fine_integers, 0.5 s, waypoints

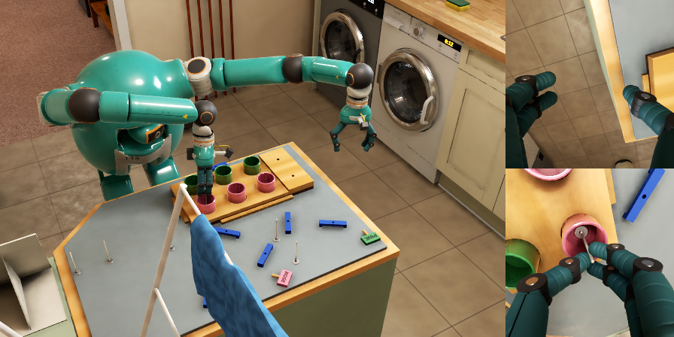R 493 72 104, 17 -15 -97, 95 -23 20, 0, tips 0 -7 145, 12 7 147, -12 3 147. L 565 527 152, 1 -1 -100, -33 -94 1, 70, tips 0 44 145, 12 -43 146, -12 -43 146. Base. Camera 1627 -313 1120, -71 34 -62, 45 89 -2
49306,7150,10352,23031,17916,577,0,0,-672,14536,1152,695,14658,-1152,347,14658,56523,52709,15186,30877,-5221,170,6961,0,4408,14533,1152,-4268,14622,-1151,-4259,14634,0,0,0

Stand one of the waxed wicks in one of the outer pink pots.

49308,7150,9953,23026,17912,589,0,0,-476,14464,1152,519,14600,-1152,193,14602,56676,52293,15176,30899,-5295,208,6779,0,3972,14534,1152,-3835,14623,-1151,-3825,14635,-13,-21,0
